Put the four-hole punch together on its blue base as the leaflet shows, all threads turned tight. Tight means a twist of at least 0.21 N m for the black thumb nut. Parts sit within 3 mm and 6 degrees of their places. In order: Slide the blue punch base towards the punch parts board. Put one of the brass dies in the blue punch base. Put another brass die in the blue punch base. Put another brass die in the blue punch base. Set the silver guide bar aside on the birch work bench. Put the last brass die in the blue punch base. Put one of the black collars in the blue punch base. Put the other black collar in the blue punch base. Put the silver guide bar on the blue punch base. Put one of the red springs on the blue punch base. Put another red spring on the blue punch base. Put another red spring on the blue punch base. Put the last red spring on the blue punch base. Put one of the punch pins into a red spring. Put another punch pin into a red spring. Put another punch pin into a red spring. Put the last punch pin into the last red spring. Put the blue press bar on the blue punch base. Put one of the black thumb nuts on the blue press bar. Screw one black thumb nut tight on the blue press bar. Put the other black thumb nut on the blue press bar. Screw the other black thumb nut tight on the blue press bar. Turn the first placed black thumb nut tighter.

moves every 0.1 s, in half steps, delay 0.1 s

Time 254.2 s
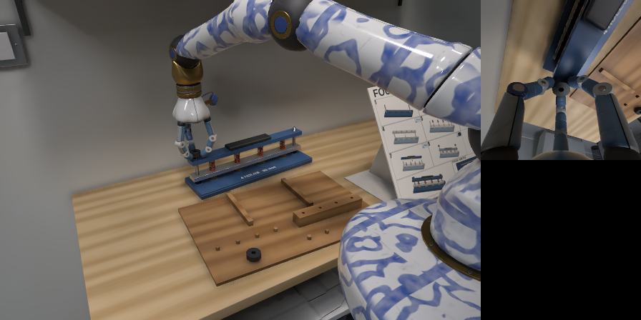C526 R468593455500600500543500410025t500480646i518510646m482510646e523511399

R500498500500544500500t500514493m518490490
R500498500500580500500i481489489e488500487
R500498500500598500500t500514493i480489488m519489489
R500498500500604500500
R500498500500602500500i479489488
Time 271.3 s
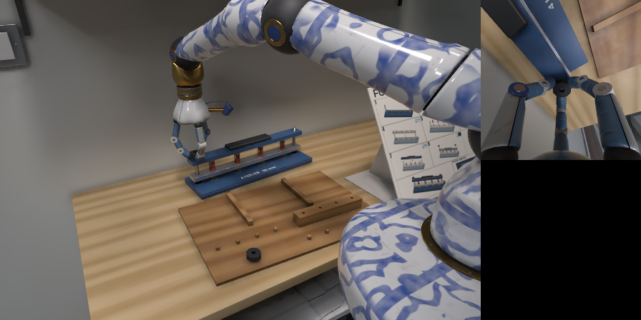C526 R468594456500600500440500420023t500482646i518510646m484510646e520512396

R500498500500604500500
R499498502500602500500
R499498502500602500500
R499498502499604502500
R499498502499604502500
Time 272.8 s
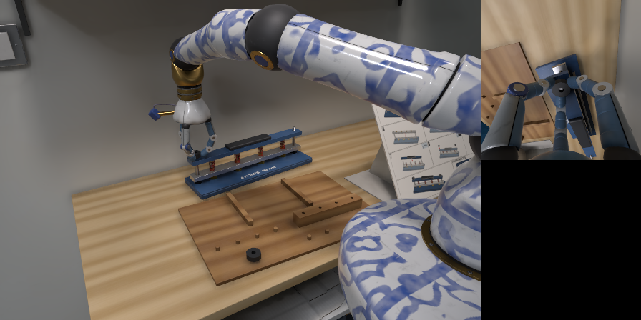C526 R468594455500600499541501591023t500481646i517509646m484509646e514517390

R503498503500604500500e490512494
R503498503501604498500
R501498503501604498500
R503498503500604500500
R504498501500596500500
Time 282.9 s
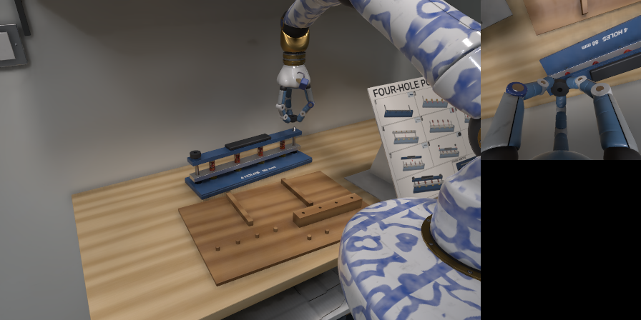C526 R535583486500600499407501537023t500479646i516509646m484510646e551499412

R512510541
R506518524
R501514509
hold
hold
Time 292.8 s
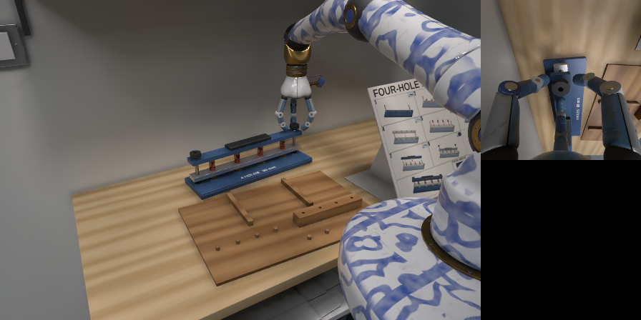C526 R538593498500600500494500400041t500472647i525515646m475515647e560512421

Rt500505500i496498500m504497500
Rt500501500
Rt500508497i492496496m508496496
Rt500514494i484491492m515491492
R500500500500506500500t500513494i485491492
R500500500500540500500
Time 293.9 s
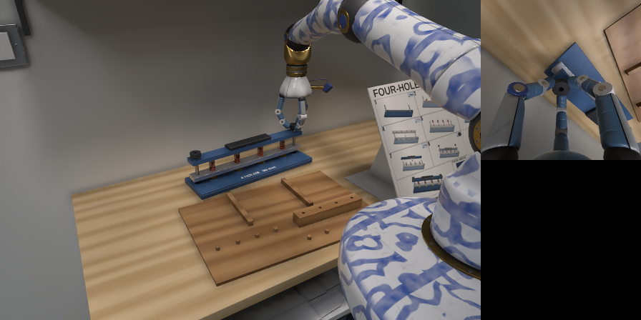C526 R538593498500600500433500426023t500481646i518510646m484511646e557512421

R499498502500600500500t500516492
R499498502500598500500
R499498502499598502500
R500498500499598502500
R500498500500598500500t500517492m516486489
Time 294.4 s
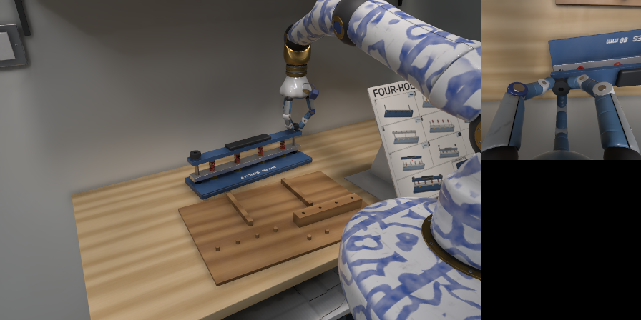C526 R538593498500600500402500518023t500481646i518510646m485510646e554514420

R499498502500600500500
R501498503500598500500
R502498501500598500500
R500498500502600501500e486502497
R500498500501600503500
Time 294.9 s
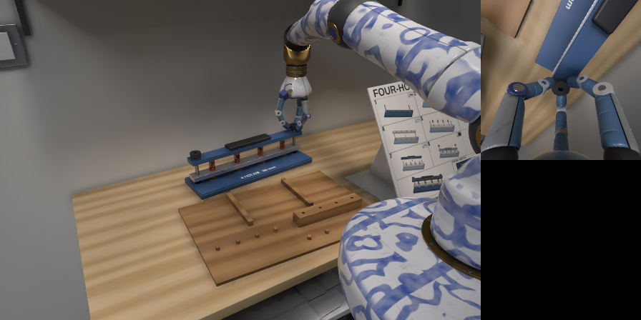C526 R539593498501600500456501590023t500481646i518509646m485510646e552515420

R502498501499598502500
R502498501500598500500
R500498500500598500500
R500498500500600500500
R502498501500600500500
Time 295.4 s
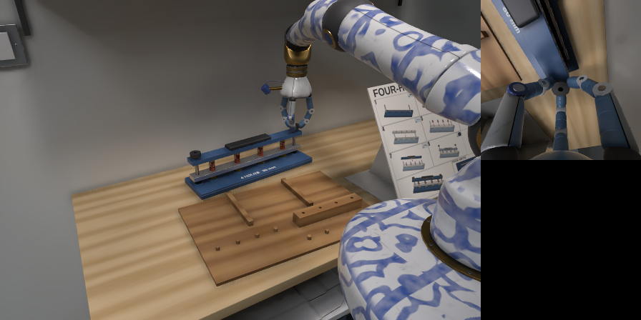C526 R539593498500600500546500589023t500481646i518510646m484510646e549516419

R502498501500592500500t500513494i484492492m512489493
R500498500500556500500t500505498i495497498m505496498e491504496
R500498500502520501500t500499500i501500500m500501500
Rt500499500i501501500m499501500
Rt500499500i501501500
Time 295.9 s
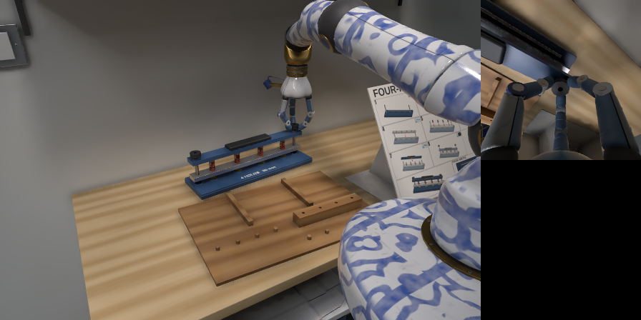C526 R539593498500600500585500552026t500479647i519510646m483510646e547516418

Rt500498499i501501499m498501499
Rt500495500i504503500m495503500
Rt500494500i505503500m495503500
Rt500496500i503502500
Ri502501500m498501500
R500500500500492500500
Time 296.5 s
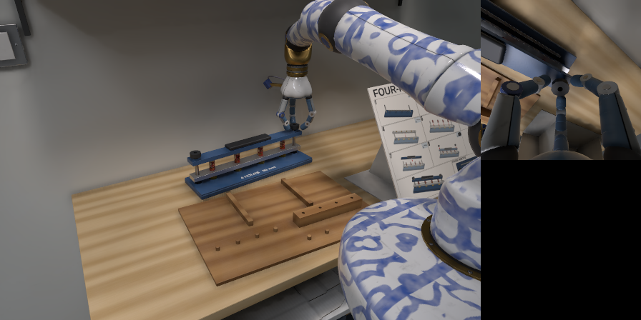C526 R539593498500600500585500553037t500473647i523513646m478513646e547516418

R500500500500458500500m499500500
R502500501500422500500
R502500501501406498500
R500498500501402498500
R500498500500400500500
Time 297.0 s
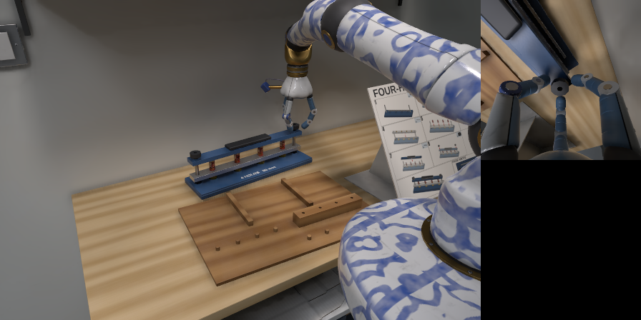C526 R539593498500600500550500586039t500472646i524513646m476514646e549515419

R499498502500400500500
R500500500501402498500
R500500500501402498500e502500501
R500498500500402500500
R500500500500402500500
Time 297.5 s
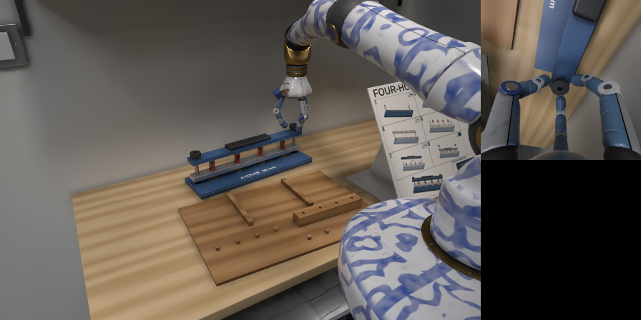C526 R539593498500600500460500592039t500472646i524513646m476514646e551514419

R500500500500402500500
R498500499501402498500
R498500499501400498500
R501498498500400500500
R501498498500402500500
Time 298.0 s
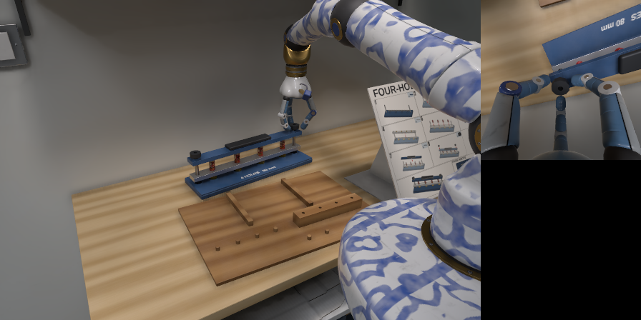C526 R538593498500600500405500532039t500472646i524513646m476514646e554514420

R498498499500402500500
R498500499501402498500
R501500498503402499500
R501498498502402501500
R501498498500400500500
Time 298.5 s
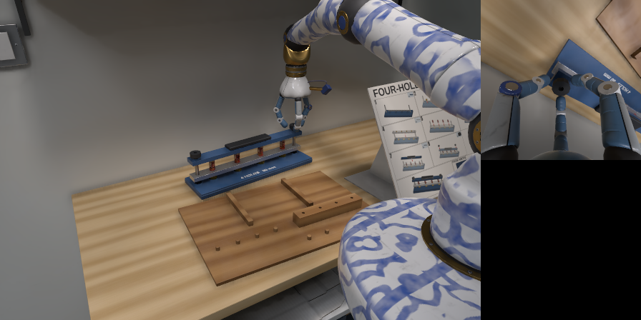C526 R538593498500600500423500436039t500472646i524513646m476514646e557512421

R500500500500400500500e504502501
R500500500500410500500
R500500500501444498500
R502500501501480498500
hold
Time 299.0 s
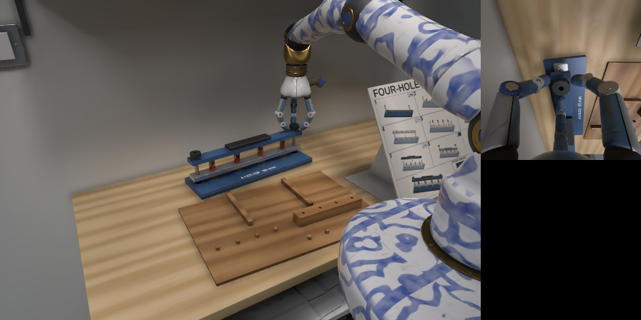C526 R538593498500600500493500400039t500472646i524513646m476514646e558512421

hold
Rt500502500i498500500m502499500
Rt500508500i494497500m504498500
Rt500507500i492496500
Ri497498500m504498500
Rt500504500i496498500m504498500
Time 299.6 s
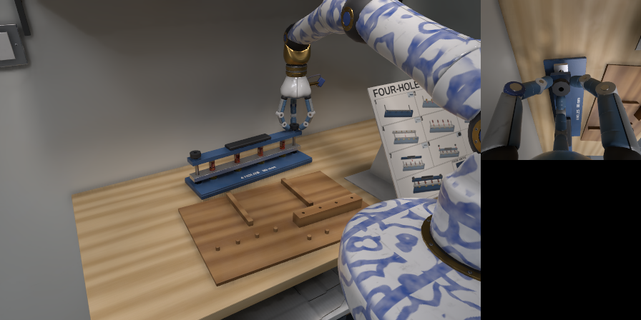C526 R538593498500600500494500400030t500478646i520512646m479512646e558512421

Rt500499500i501500500m504498500
Rt500502499i497498499m502499499
Rt500507497i491495496m507496496
Rt500511496i487493494m510494495
Rt500511495i486492493m512493494
R498498499499506502500t500511495i485492492m513492493
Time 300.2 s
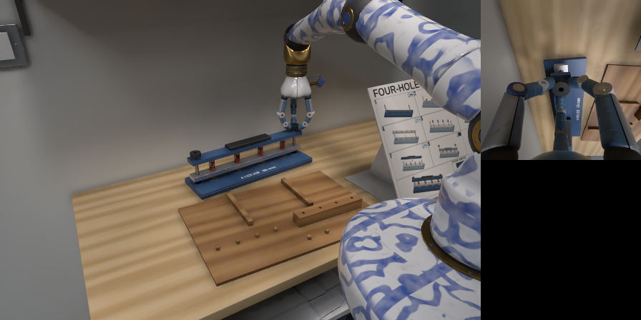C526 R538593498501600500494500400024t500481646i518510646m483510646e558512421

R498498499499542502500
R498498499500578500500
R498498499500596500500t500512494i483491491m514491492
R500498500500598500500t500514493i481490490m516490491
R497498501500600500500t500516492i479489488m518489489
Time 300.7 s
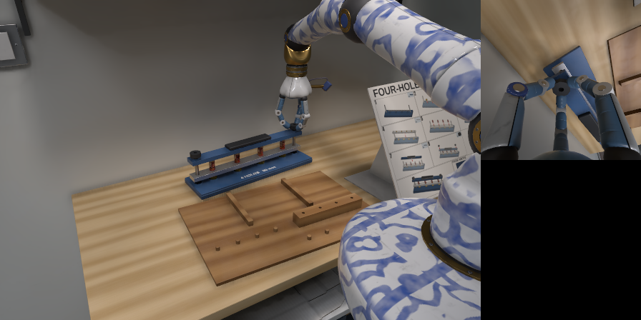C526 R539593498500600500441500420023t500481646i518509646m483510645e557513421

R497498501499600502500m518488489
R499498502499598502500i478490488
R499498502500598500500i478491488m517488490
R499498502500598500500
R499498502500600500500
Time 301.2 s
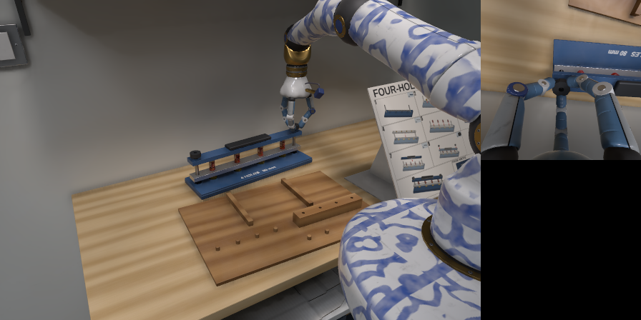C526 R539593498500600500400500500023t500481646i518509646m484510645e555513420

R499498502500598500500
R499498502499598502500
R499498502501598503500
R500498504502598501500e482506497
R501498503500600500500
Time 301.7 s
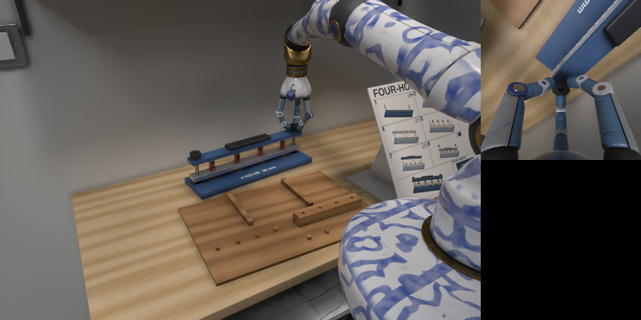C526 R539593498500600500440500580023t500481646i518509646m484510645e552514420

R501498503500600500500
R501498503500600500500
R501498503500598500500
R503498503500598500500
R504498501502598501500
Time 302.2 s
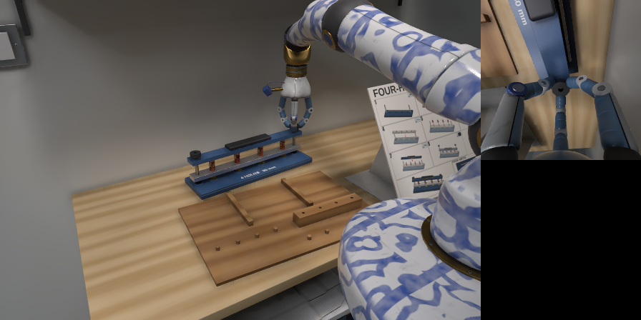C526 R539593498500600499529501596023t500481646i517509646m483509645e549516419

R502498501502600501500i479492488
R502498501500592500500t500512495i484494492m514491493
R504498501500556500500t500504499i494497498m505497498
R504498501500520500500t500499500i501500500m500501500
Rt500499500m499501500
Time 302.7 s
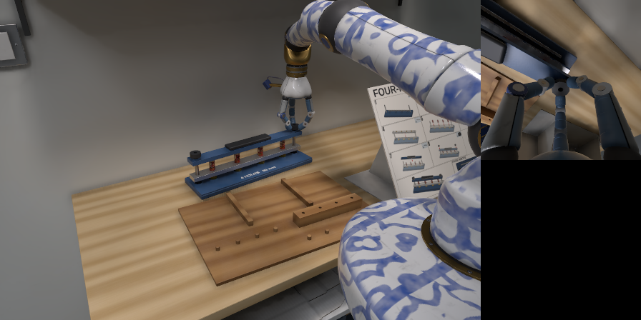C526 R539593498500600500585500553024t500480647i518509646m482509646e547516418

Rt500499499i501501499
Rt500499499i501502499m498501499
Rt500496499i504503500m496503500
Rt500495500i504503501
Ri504503501m496503501
hold
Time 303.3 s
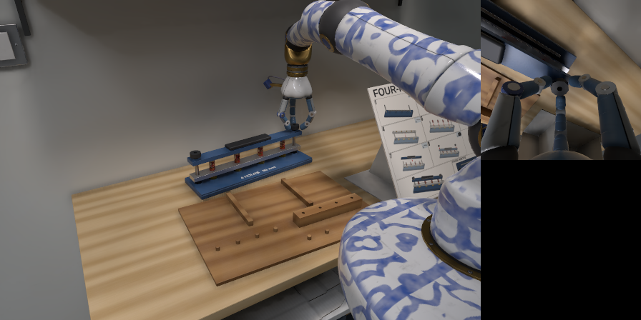C526 R539593498500600500585500553034t500474646i522512646m479512646e548517419

R500500500500494500500
R500500500500458500500
R500500500500422500500
R498498499500404500500
R498498499500402500500
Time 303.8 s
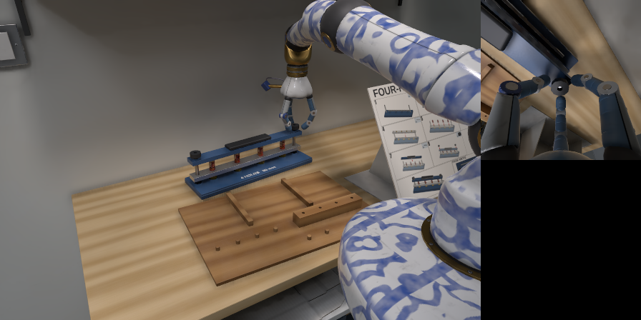C526 R539593498500600500565500576039t500472646i524514646m477514646e549516419

R500500500500402500500
R499500502502402501500e502498501
R499498502502400501500
R498498499501400498500
R500498500501402498500
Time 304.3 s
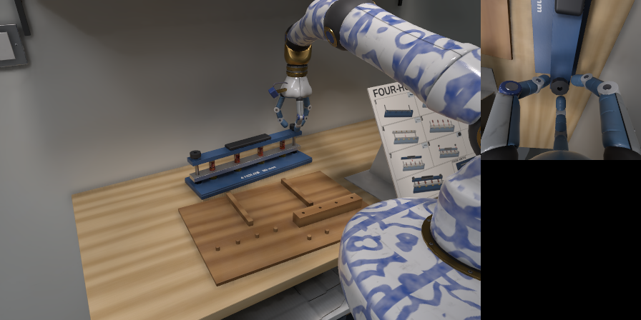C526 R539593498500600500478500598039t500472646i524514646m476514646e550515419

R498500499500402500500
R500500500500402500500
R500500500501402498500
R498500499501400498500
R499500497500402500500
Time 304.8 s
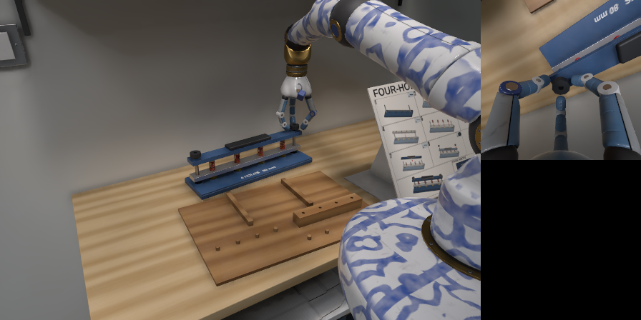C526 R538593498500600500409500541039t500472646i524514646m476514646e553514420

R501498498500402500500
R501498498500400500500
R500498500500400500500
R500500500501402498500
R501500498503404499500
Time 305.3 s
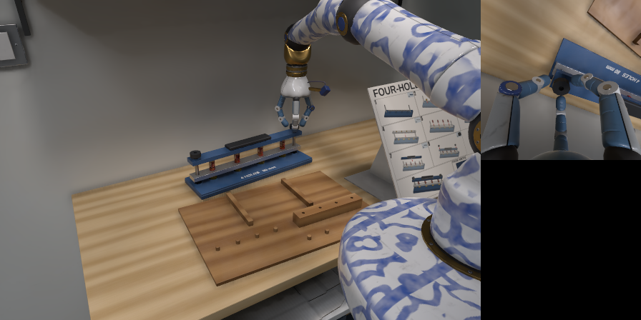C526 R538593498500600500413500450039t500472646i524514646m476514646e556513421

R501498498502402501500
R501500498500400500500e506500502
R500500500500408500500
R498500499500442500500
hold
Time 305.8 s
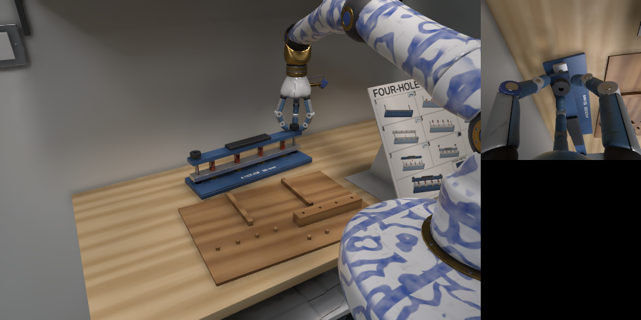C526 R538593498500600500486500401039t500472646i524514646m476514646e559512421

hold
R500500500
Rt500502500i498499500m502499500
Rt500508500i496498500m504498500
Rt500509500
Rt500504500i496498500m504498500
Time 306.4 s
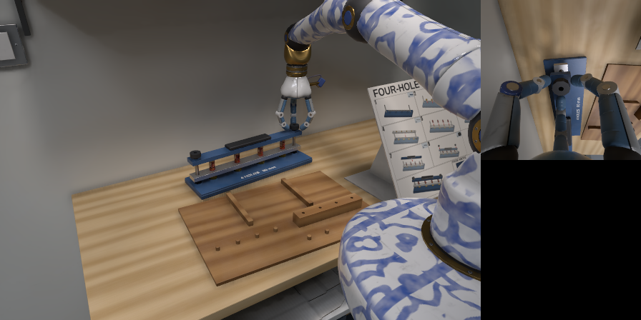C526 R538593498500600500494500400037t500473646i523513646m477513646e559512421

Rt500499500i496498500m504498500
Ri496498500m504498500
Rt500504499i497498499m503498499
Rt500510497i491495495m509495495
R500500500500506500500t500511496i488493494m511494494
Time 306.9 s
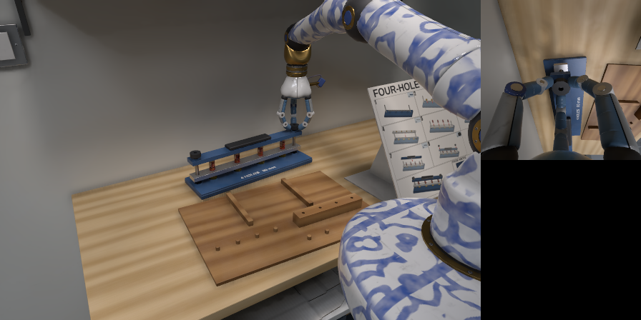C526 R538593498500600500494500400026t500479646i518510647m482510646e559512421

R500500500500540500500t500511495i487492493m512493493
R500498500500578500500t500511495i486492493m513492493
R500498500500596500500t500512495i484492492m513491493
R500498500500598500500t500514494i482491490m515490491
R500498500499598502500t500515493i480490489m517489490
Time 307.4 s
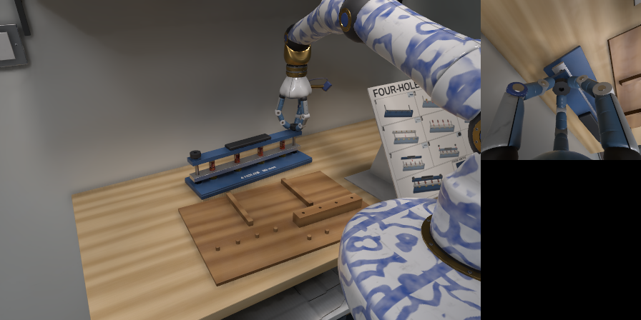C526 R538593498500600500440500420023t500480646i518510646m484510645e557512421

R500498500499600502500t500516492i479490488m518488489
R500498500498600499500
R499498502498600499500
R499498502499598502500
R499498502501598503500
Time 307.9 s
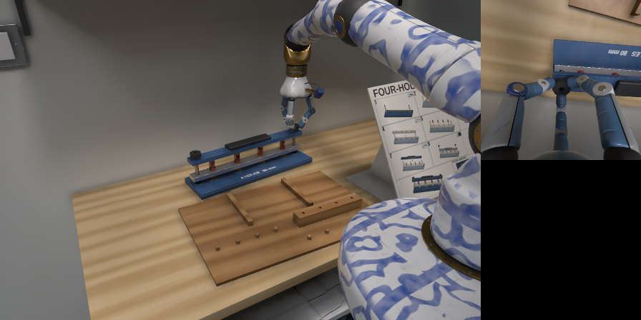C526 R539593498500600500400500500023t500481646i518510646m484510645e555514421

R499498502500598500500e483504493
R499498502500598500500
R499498502500600500500
R499498502500598500500
R499498502500598500500
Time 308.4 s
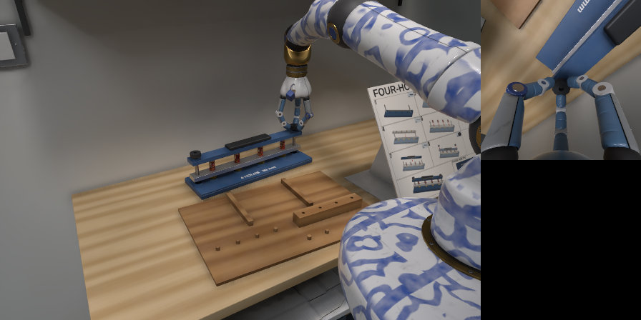C526 R539593498500600500433501574023t500480646i518509646m484509645e551514420

R499498502501600503500i479491488m517490490
R501498503502600501500
R501498503500598500500
R501498503500598500500
R501498503502600501500
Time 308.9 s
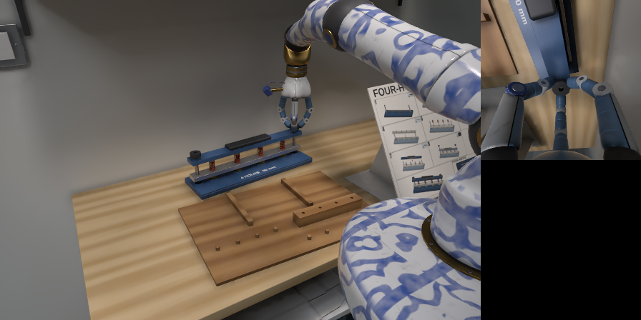C526 R539593498500600499529501596023t500480646i517509646m484509645e549516419

R501498503502598501500
R502498501500592500500t500513494i484494492m514493493
R502498501500558500500t500504498i495498498m505497498e491506496
Rt500499500i501500500m500499500
Rt500498500i501500500m499500500
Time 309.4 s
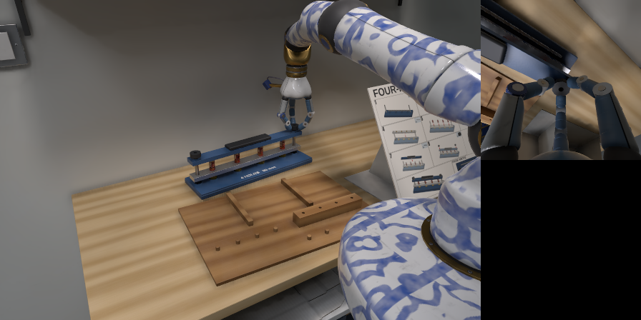C526 R539593498500600500585500553024t500479646i518510646m483510646e547517418

Rt500498500i501501500m499501500
Rt500498500i502501500m498501500
Rt500497500i504503500m496503500
Rt500496500m496503500
Rm496503500
Ri502501500
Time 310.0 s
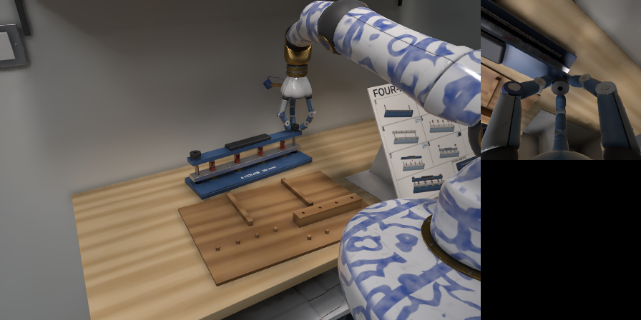C526 R539593498500600500585500553034t500474646i522512646m479512646e547517418

R500498500500494500500
R502498501500460500500
R502500501500422500500
R499500502500404500500
R499500502500402500500
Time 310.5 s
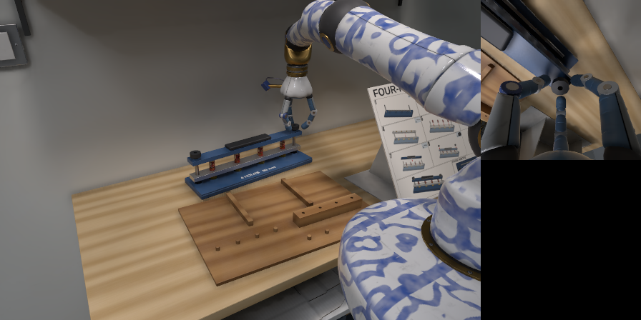C526 R539593498500600500572500570039t500473646i524513646m477514646e548516419

R500500500500402500500
R500498500502402501500i500501500
R500498500502400501500
R498498499501402498500
R498500499501402498500
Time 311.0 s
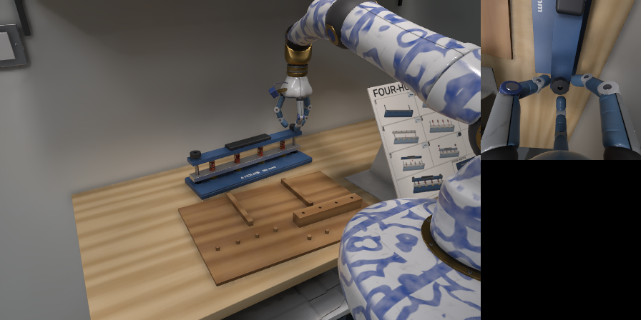C526 R539593498499600500478500598039t500473646i524514646m477514646e551514419

R500500500500400500500
R500500500500402500500e503502503
R498500499501402498500
R498500499501402498500
R501498498500402500500
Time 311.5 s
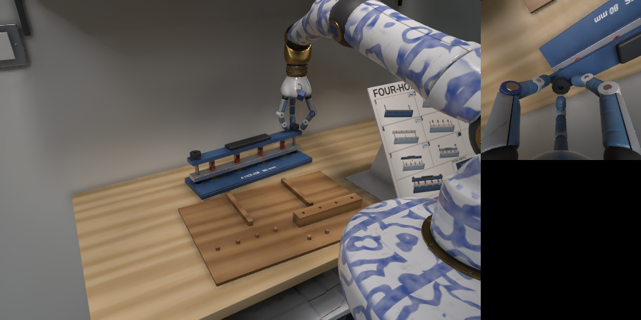C526 R538593498500600500409500541039t500473646i524514646m477514646e552514420

R501498498500400500500
R498498499500402500500
R500500500501402498500
R502500501501402498500
R501498498500402500500
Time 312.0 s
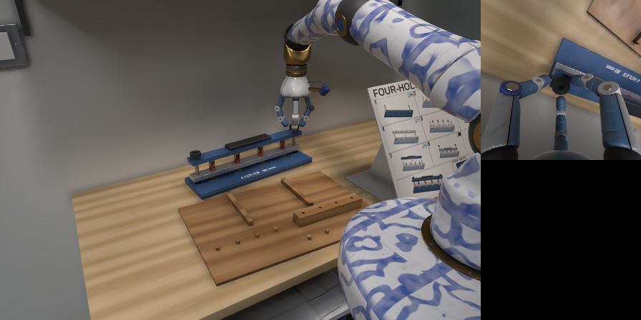C526 R538593498500600500413500451039t500473646i524514646m477514646e556513421

R501498498500402500500
R500500500502400501500
R500500500502408501500
R501500498500442500500
hold
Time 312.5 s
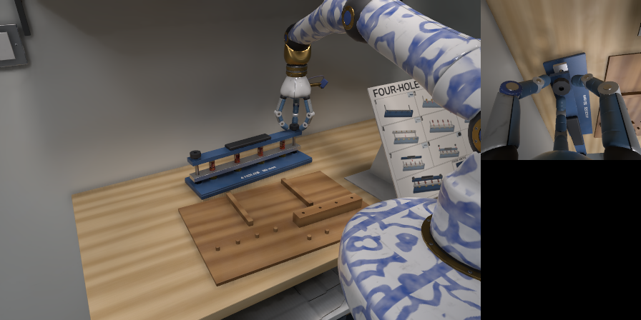C526 R538593498500600500486500401039t500473646i524514646m477514646e559512421

R500500500500498500500
hold
Rt500502500i499499500m501499500
Rt500505500i494496500m506496500
Ri492495500m508495500
Rt500505500i497498500m503498500
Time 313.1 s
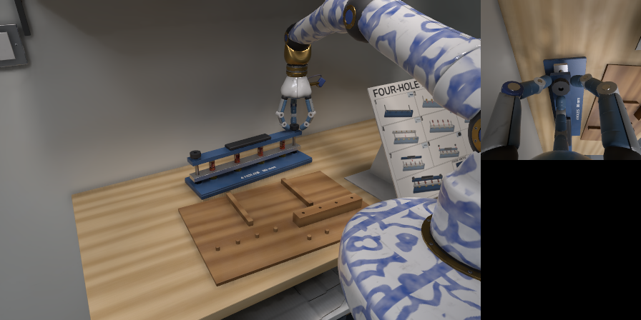C526 R538593498500600500494500400033t500476646i521512646m479512646e559512421

Rt500505500i496498500m504498500
Rt500502500i499500500m501500500
Rt500504498i493496497m507496497
Rt500508496i488493494m513493494
R500500500500506500500t500511494i484491491m516491491
R500498500500542500500i485491492
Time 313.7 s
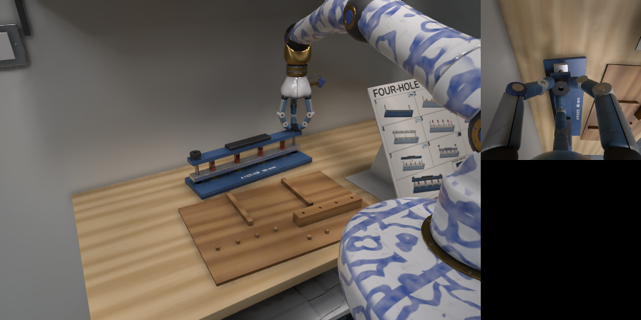C526 R538593498500600500494500400024t500480646i517510646m483510646e559512421

R500498500500578500500t500510496m514492493
R500498500500594500500t500510496i484492492m515492493
R500498500500600500500t500512494i482491490m517490491e483502495
R499498502500600500500t500514493i480490488m518489489
R499498502500598500500t500515493i479489488m519489488
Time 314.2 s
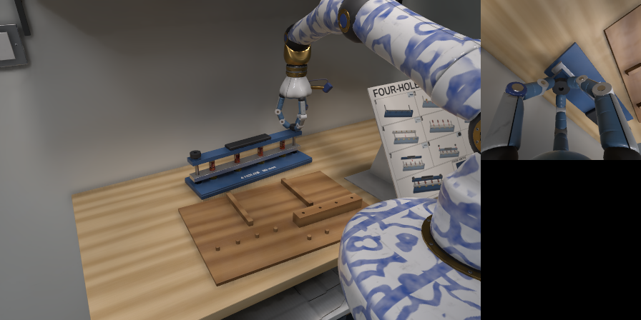C526 R538593498500600500426500432023t500480646i517509646m484509646e557512421

R500498500499598502500
R500498500499598502500m519489489
R501498503500598500500
R501498503500598500500
R500498500500600500500
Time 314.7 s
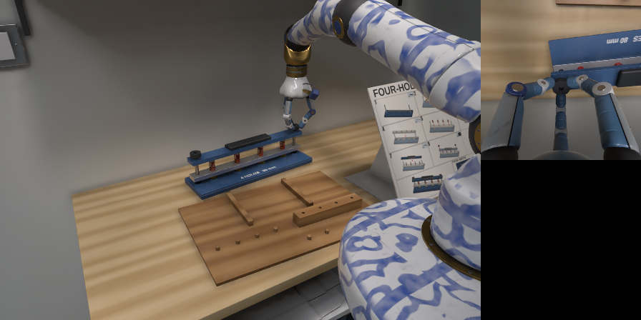C526 R538593498500600500402500518023t500480646i518509646m484509645e554513420

R500498500499598502500
R502498501499598502500
R502498501500600500500
R500498500500600500500i478491488m518489490e484506498
R500498500500600500500
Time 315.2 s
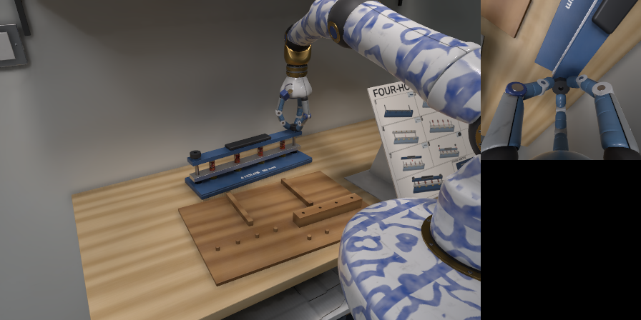C526 R539593498500600500457500590023t500480646i518509646m484509645e552514420

R500498500500598500500
R502498501500598500500
R502498501500598500500
R502498501500598500500
R502498501502598501500
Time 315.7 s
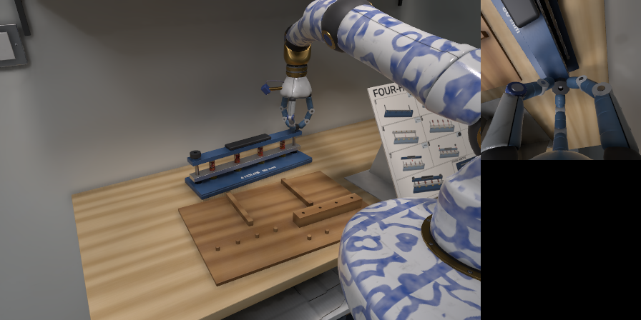C526 R539593498500600500546500589023t500480646i517509646m483508646e549516419

R502498501502592501500t500511495i484492492m515492492
R502498501500558500500t500504499i494497498m505497498
Rt500499500i501500500m500501500
Rt500499500i501501500m499501500
Rt500499499i501501499m499501499
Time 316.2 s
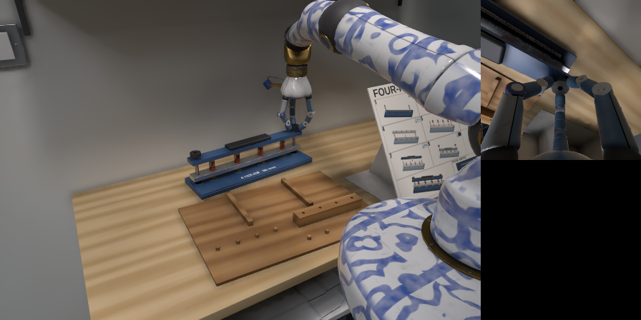C526 R539593498500600500585500553025t500478646i518509646m482509646e548516419

Rt500499499i502502499m498501499
R500500500t500496500i504503500m495503500
Rt500495500i505503501m495504501
hold
Rt500499500
R500500500500494500500i501501500
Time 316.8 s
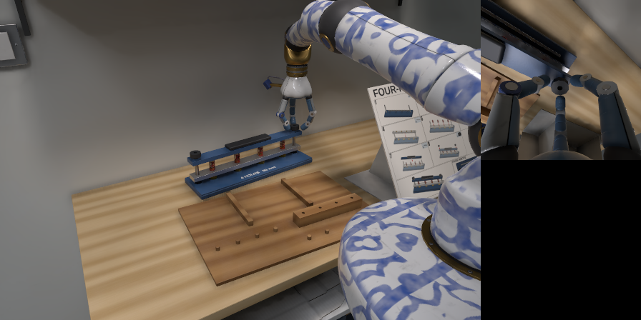C526 R539593498500600500585500553038t500472646i523513646m477513647e548516419

R500500500500460500500
R500498500500422500500e502498501
R502498501500404500500
R500500500500402500500
R499500502500402500500
